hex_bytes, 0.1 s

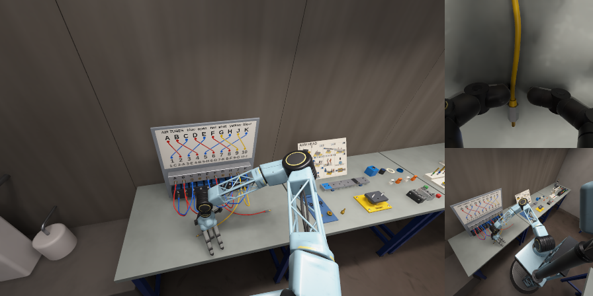R -89 988 545, -1 100 0, 49 0 -87, 19, tips 0 -22 158, 30 124 158, 0 20 160, -30 125 157. Base. Head -9 36. Camera 1002, 0 58 81, 100 0 0

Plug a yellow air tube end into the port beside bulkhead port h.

7FF7F482D800800800E05800800800800800800800800800800800800800800800800800
